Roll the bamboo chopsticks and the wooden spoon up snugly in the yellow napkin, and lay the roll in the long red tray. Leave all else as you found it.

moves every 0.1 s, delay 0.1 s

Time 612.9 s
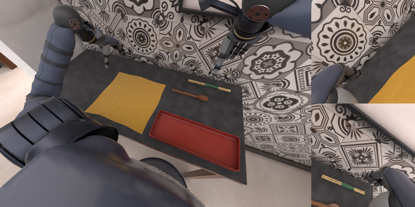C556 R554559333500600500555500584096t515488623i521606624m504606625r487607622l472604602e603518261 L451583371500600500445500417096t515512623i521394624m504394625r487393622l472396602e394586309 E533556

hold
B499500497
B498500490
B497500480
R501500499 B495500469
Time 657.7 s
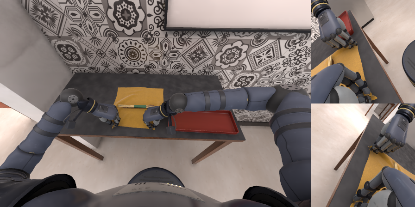C553 R494631314500600500401500514000t515537625i524549625m507549626r490540566l479539559e596566304 L445631317500600500400500497000t517458624i523444624m506451626r490460563l479461556e384605254 E503553

Rt506543475i493479489m497479485r500500497l501500497 Lm497522486l501499498
Rm497479486r500500497 Lr500500497l500500498
Rr500500497l501500498 Ll500500498
Rr500500497l500500498 Lr500499497l500500498
R501499501r500500497l500500498 L499500501l500499498
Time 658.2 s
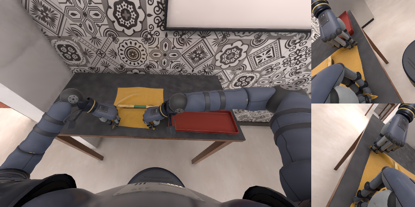C553 R494631314500600500401500514000t515538625i524548625m506548626r490540561l480539555e596566304 L445631317500600500400500497000t518457624i524444624m506451626r490460559l479460553e384605254 E503553

R501496502l500500498 L499497502r500499498
R500491505r500501497l500501498 L500491505r500499498l500499499
R500486510l500501498 L501486509t503461476l500499499
R501483516 L501484515r499499499
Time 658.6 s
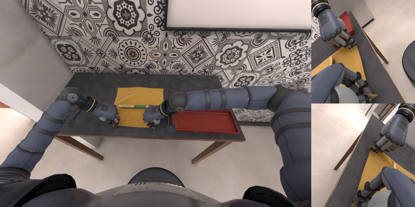C553 R494628315500600500401500514000t515538625i524548625m506548626r491541558l479540553e596563305 L445628318500600500400500497000t519457624i524444624m506453626r490459557l478459552e384604258 E503553

R502483521r499501499l500501499 L501483521r499498499
R502486526 L501485525
R501489528r499501499l500501499e496489504 L501489527
R501493529r500501499e495493504 L502493529
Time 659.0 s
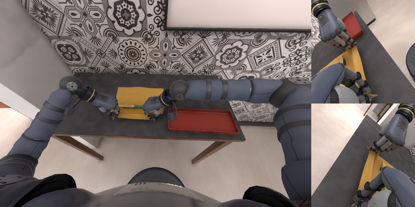C553 R495622325500600500401500514000t515538625i524548625m506548626r490542557l478541551e595558306 L446621328500600500400500497000t519456624i524443624m506453625r490457556l478458551e388603269 E503553

R502496529 L502496529
R502500528 L502500528
R502502527r500501500 L502502527
R502505525 L501505525m498515489
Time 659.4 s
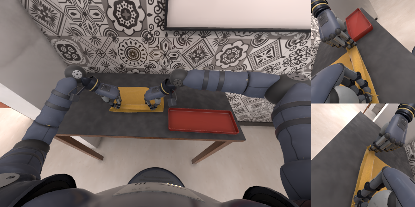C553 R495620336500600500401500514000t515538625i524548625m506548626r490542556l478542551e593558307 L446620339500600499400500497000t520454623i525442625m506457623r490457556l478458551e392602277 E503553

R501507523 L500507522t501464477
R501509519 L501508518m499506495
R501510514 L501510513t504473482m500501499
R501509509 L501509508t504474483
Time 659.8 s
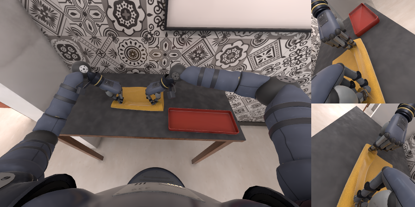C553 R496623347500600500401500514000t515538625i524548625m506548626r490543556l478542551e588563308 L447623350500600499400500497000t516445620i525439625m504469615r490457556l478458551e397601284 E503553

R500506504t506542476i493481490m497480486 L500506504t504475483m500501499
R501503501t504531484i496489494m498489491r500499502l500499501 Lt502486491i496513495m501493504r500501502l500501501
R502500500t501504496i500509500m500510498r500498504l501499503 L498500500t500513502i497499499m502476508r501504504l501503503
R503499499t499482500i501524501m500520500r500498508l501498507 L497499500t499533505i499488500m503464510r500502508l501502507
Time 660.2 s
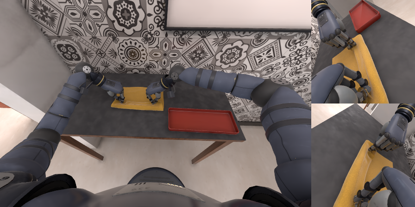C553 R496626349500600500401500514000t516539624i525548625m507550625r490542557l478541551e588564309 L447626351500600500400500497000t516445620i525439625m504466616r490458557l478459552e397601284 E503553

R504499499t499477500i499526500m499524500r500499505 L496499500t499535505i499486500m503462509r500501505l501501505
R504499500t499477502i499521500m499520501 L497499499t497533503i500487500m501479504r500500503l500500503
R503499500t500491500i499508499m500509500r500500502l500500502 L497499499t499513500i500495500m499489500r500500502l500500502
R503499499i500502500l500500502e502496500 L497499500t499504500r500500502
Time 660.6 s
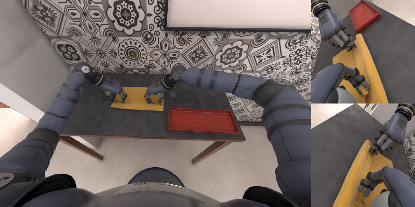C553 R497625349500600500401500514038t515520624i524574625m506573625r490541563l479539558e589564308 L445625351500600500400500497036t516478624i524425625m507430625r490460563l479461557e397601284 E503553

R503499499r500500502 L497499500t500499500i500501500r500500502l500500502
R503499499 L497499500r500500502
R503499499 L497499500
R503499500 L497499499
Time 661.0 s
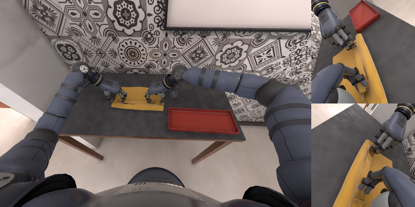C553 R499625348500600500401500514043t515518624i524576625m507576625r490541565l479539559e590562308 L444625351500600500400500497043t515482624i524424625m506425625r490460565l478461559e396601284 E503553

R503498500 L497498500
R502496500 L498495500
R501493501 L499491502
R501489505 L500487510
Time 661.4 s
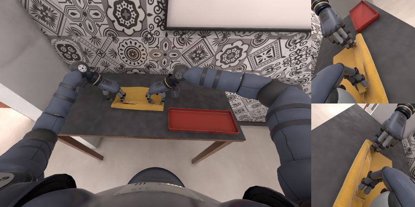C553 R500624348500600500401500514043t515518624i524576625m507576625r490541565l479539560e591562307 L443624351500600500400500497043t515482624i524424625m506425625r490460566l478461560e396600284 E503553

R502486511 L501485519
R504488521 L502489532
R505493530 L502496544
R505497538 L503500549
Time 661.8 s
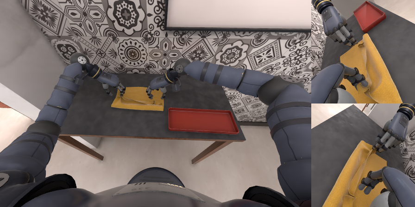C553 R501619354500600500401500514043t515518624i524576625m507576625r490541565l479539560e590561308 L443618360500600500400500497043t515482624i524424625m506425625r490460566l478461560e399596292 E503553

R506501542e476501509 L503501548
R506502540 L502501537501500500500
R506500537 L501501524
R504500527 L500500512
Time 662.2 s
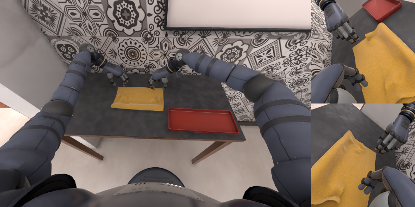C553 R504619373500600499401500514043t515518624i524576625m507576625r490541565l479539560e576562312 L444619380500600499400500497043t515482624i524424625m506425625r490460566l478461560e413584308 E503553

R503500517
R502501508 L500500500
hold
hold
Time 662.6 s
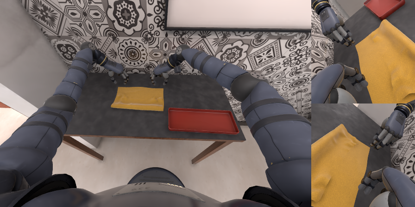C553 R505619379500600500401500514043t515518624i524576625m507576625r490541565l479539560e572563314 L444619382500600500400500497043t515482624i524424625m506425625r490460566l478461560e413583309 E503553

R500503500 L500504500
R499508500 L499508500
R499514500 L499514500
R499518500 L499518500
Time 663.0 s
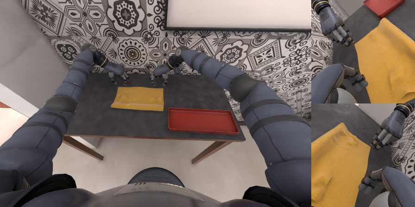C553 R504621380500600500401500514043t515518624i524576625m507576625r490541565l479539560e572564314 L444621382500600500400500497043t515482624i524424625m506425625r490460566l478461560e413584309 E503553

R499519500500499500500 L500519499
R499518500 L500518500
R500514500 L499515500
R500510500 L499510500
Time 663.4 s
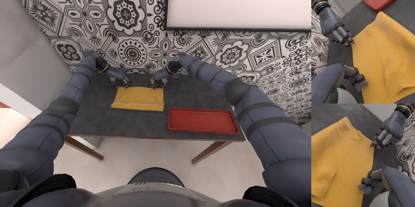C553 R504629380500600500401500513043t515518624i524576625m507576625r490541565l479539560e569568313 L444629382500600500400500497043t515482624i524424625m506425625r490460566l478461560e415586308 E503553

R500507499 L500506499
R500504500t500504500i500496500m500496500 L500504499t500496500i500503500m500503500
R499504500i500496500m500496500 L501504500i500504500m500504500
R498504500i500496500m500495500 L502504501
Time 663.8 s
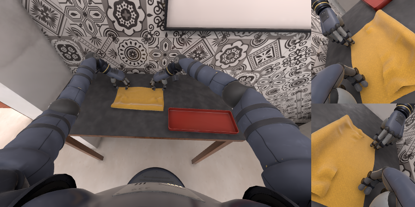C553 R504631380499600500401499513041t515519624i524574625m507574625r490541565l479539560e568570313 L444631383500600500400500497041t515482624i524426625m506426625r490460566l478461560e415587308 E503553

R498504501t500504500i500495500m500495500 L502504500t500496500i500504500m500504500
R498504501m500495500 L502504500t500495500i500504500m500504500
R498504501t500504500i500496500m500495500 L502505500i500504500
R498504501t500504500i500495500m500495500 L503505501t500495500i500504500m500504500
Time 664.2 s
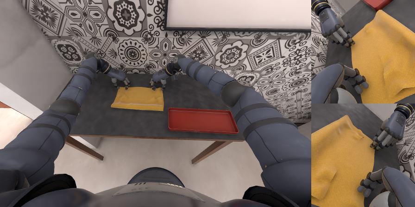C553 R503631380499600500401499513034t515521624i524570625m507569625r490541565l479539560e567570314 L445631383500600500400500497034t515480624i524429625m506431625r490460566l478461560e415587308 E503553

R497504501t500505500m500495500 L503504500t500495500i500504500m500504500
R497503501t500505500i500495500m500495500 L503504500t500494500i500504500m500504500
R498503501t500505500i500495500m500495500 L503504501t500494500i500504501m500504501
R498503501t500506500i500495500m500495500 L504504501t500493499i500504500m500504500
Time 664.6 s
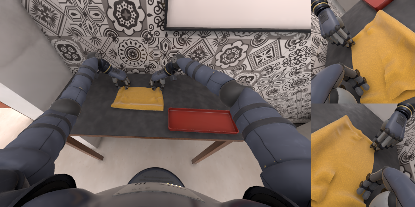C553 R502631380500600500401500513025t515524624i524565625m507563625r490541565l479539560e565570314 L446631383500600500400500497028t515478625i524434625m506436625r490460566l478461560e416587308 E503553

R498503501t500506500i500495500m500495500 L504504500t500493499i500505500m500505500
R497503501t500506500i500495500m500495500 L503504500t500494500i500506500m500505500
R497503501t500507500i500494500m500495500 L502503500m500504500
R497502500t500507500i499494500m500495500 L502503500t500496500i500505500m500504500
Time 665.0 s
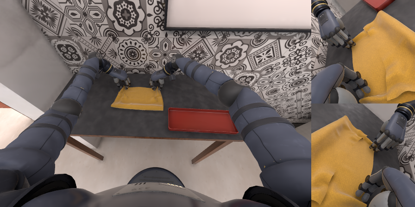C553 R500631380500600500401500513015t515528625i524559626m507557625r490541565l479539560e564570314 L447631383500600500400500497015t515471624i524441626m506442625r490460566l478461560e416587308 E503553

R497502500t500507500i499493500m500494500 L502503500t500494500i500506500m500505500
R498502501t500507500i500493500m500494500 L503503500t500493499i500506499
Rt500507499i500493499m500494500 Lt500494499i499507499m500505500
Rt500508499i500493498m500495499 L500502500t500494500i499506499m500505500
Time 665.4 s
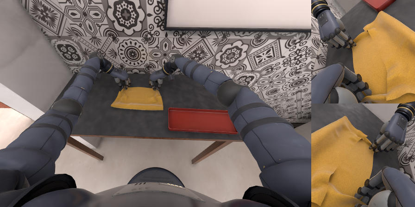C553 R499631380500600500401500513000t515536625i524551626m507550626r490541565l479539560e563570314 L449631383500600500400500497003t515465624i524447625m506448625r490460566l478461560e417587308 E503553

R500502500t500508499 Lm500505500
Rt501510497i498495498m499495497 Lt500495500i500505499m500505500
Rt503526489i495488495m497487493r500500498l500500498 Lt500493499m500500499
Rt505539479i493482491m496480488r500500497 Lt501489497i499503499m500505498
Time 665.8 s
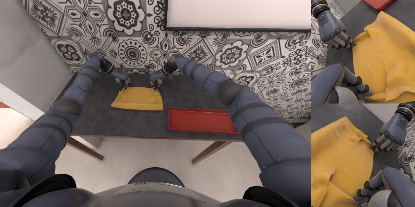C553 R499631380500600500401499513000t515537625i523549625m508550626r490541565l479539559e563570314 L449630383500600500400500497000t515464626i525451625m506450626r490460566l478461560e417587308 E503553

Rt506544475i493479489m496478486l501500497 Lt503473489i496510496m499513493r500500497l501500498
Rr500500497 Lt505461479i494517491m497520488
Rt506543475r500500497l501501498 Lt506457475i493520489m498521486r500500497l501499497
Rl500500498 Lr500500497
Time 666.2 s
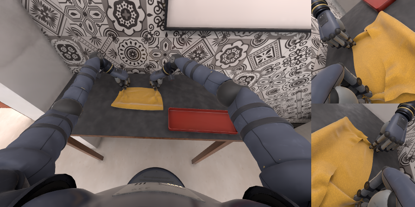C553 R499631380500600500401500513000t515538625i524548625m506547625r490541562l479539556e563570314 L449631383500600500400500497000t514461625i524450626m505452625r490460564l479461558e417587308 E503553

Rr500500497l500500498 Lr500500497l501500498
Rl500500498 Lr500500497l500500498
Rr500501497l500501498 Lr500500497l500500498
Rl500501498 Ll500500498
Rl500501498 Lr500499497l500499498
Rr499501499 Ll500499498
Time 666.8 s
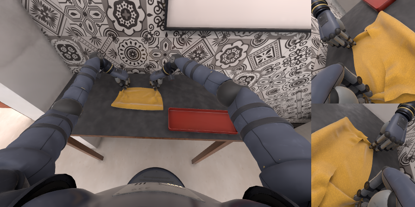C553 R499631380500600500401500513000t515538625i524549625m506547625r490541557l479541553e563570314 L449631383500600500400500497000t515460625i525450625m506452625r490460559l479460554e417587308 E503553

Rl500501499 Ll500499498
Rr499501499 Lr500499499
Rr500501499 Ll500499499
Lr499499499
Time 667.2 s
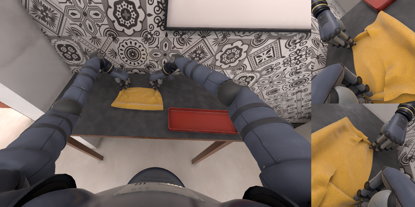C553 R499631380500600500401500513000t515538625i524549625m506547625r490543556l478542551e563570314 L449631383500600500400500497000t515460625i525450625m506452625r490459557l478459551e417587308 E503553

Lr499499499
hold
Lr500499499
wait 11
R501499500e502495501 L499499499
R501496499 L499496498
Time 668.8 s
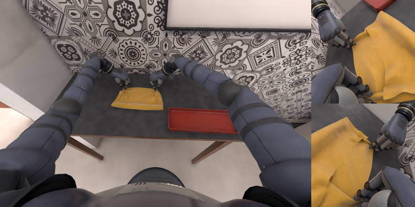C553 R499631380500600500401500513000t515538625i524549625m506547625r490543556l478542551e563570314 L449631383500600500400500497000t515460625i525450625m506452625r490457556l478458551e417587308 E503553

R500490496 L499490496
R500484492 L499485493
R500478486 L500479487
R500475481 L499475482
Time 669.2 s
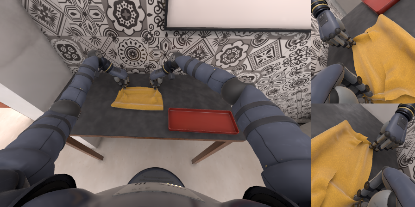C553 R499626378500600500401500513000t515538625i524548625m506547625r490543556l478542551e570565314 L448626380500600500400500497000t515460625i525450625m506452625r490457556l478458551e413589306 E503553

R499474476502500500500 L498474476502500500500
R499474472504500499500 L498475471504500499500
R498478466507500499500e533479492 L498478467507500499500
R498483463510500500500e532478491 L498483464510500499500
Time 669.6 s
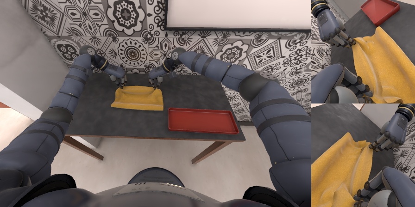C553 R499616368500600504401500513000t515538625i524548625m506547625r490543556l478542551e580560312 L448616371500600504400500497000t515460625i525450625m506452625r490457556l478458551e406592300 E503553

R498491460513500500500e530483489 L498491461512500499500
R497500459514500499500e523488490 L499499460514500499500
R496507461513500499500e517492492 L500507462514500499500
R495513464512500500500 L500513465512500499500
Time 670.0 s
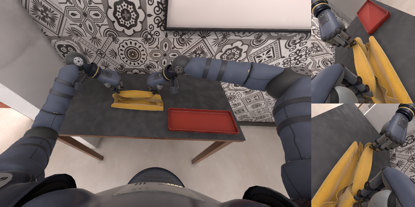C553 R498612352502597523401499514000t515538625i524549625m506547625r490543556l478542551e592553308 L447612355501597522400502497000t515460624i525450625m506453625r490457556l478458551e395600283 E503553

R495516470510500500500 L501517471511500499500
R496518474509500500500 L502518475510500499500
R498519479509500499500 L501519479508500500500
R498518484508500499500 L500519484507500500500
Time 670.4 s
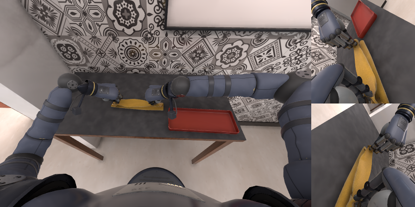C553 R496617339502592538401497513000t515539625i524549625m506546625r490543556l478542551e596557305 L448617342502592539400503497000t515460624i525450625m506453625r490457556l478458551e388605264 E503553

R498518488506500500500 L500518488506500499500
R499517490505500500500 L500516490505500499500
R500512493504500500500 L500512493504501500500
R500507495503500500500t505542476 L500508495503501500500t506459476i493520490m498518488
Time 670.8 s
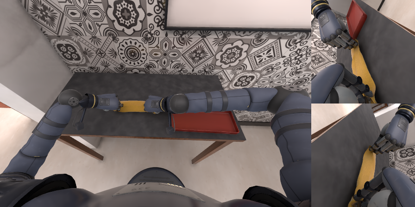C553 R495625334502588547401496513000t516539625i525549625m506546625r490543556l478542551e597567303 L448625336503588548400504497000t515460624i525450625m506453625r490457556l478458551e387608251 E503553

Rt503529486i496490495m499492493r500499502l500499501 Lt504472486i496511495m499508494r500501502l500501501
Rt501502497i500511501m501513500r500499503l501498505 Lt501499497i500491500m500488500r500501504l501501503
R500500500t499482500i500521501m500526501r500498508 Lt500519500i500477501m501475501r500502508l501502507
Rt499476500i500522500m499524500r500499505l501498506 Lt500525501i499476500m502477501r500501505l500501504
